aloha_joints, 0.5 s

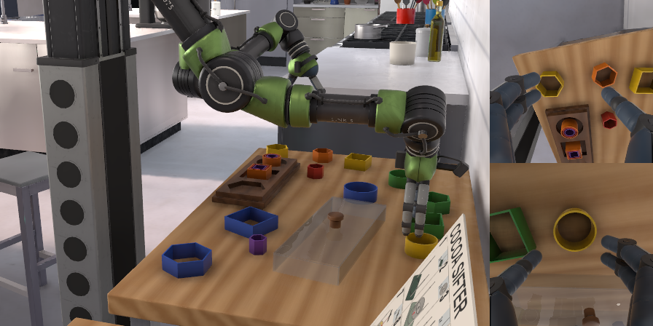R joints -3 30 60 40 -87 94, 642 -122 885, -1 0 -100, -4 -100 0, 72, tips 0 -45 145, 12 44 147, -12 44 147. L joints 62 -9 125 40 -102 116, 292 470 970, 0 0 -100, 96 -26 0, 74, tips 0 46 146, 12 -45 147, -12 -45 147. Torso joints 715. Base. Camera 653 -1268 1336, -28 91 -29, 96 30 0
[1.088, -0.163, 2.177, 0.699, -1.773, 2.019, 0.59, 0.000, 0.046, 0.146, 0.012, -0.045, 0.147, -0.012, -0.045, 0.147, -0.048, 0.518, 1.045, 0.701, -1.517, 1.636, 0.57, 0.000, -0.045, 0.145, 0.012, 0.044, 0.147, -0.012, 0.044, 0.147, 0.715, 0.000, 0.000, 0.000]

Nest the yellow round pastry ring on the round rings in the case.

[1.089, -0.163, 2.178, 0.699, -1.773, 2.019, 0.58, 0.000, 0.046, 0.146, 0.012, -0.045, 0.147, -0.012, -0.045, 0.147, -0.030, 0.569, 0.948, 0.700, -1.490, 1.589, 0.57, 0.000, -0.045, 0.145, 0.012, 0.044, 0.147, -0.012, 0.044, 0.147, 0.715, 0.000, 0.000, 0.000]
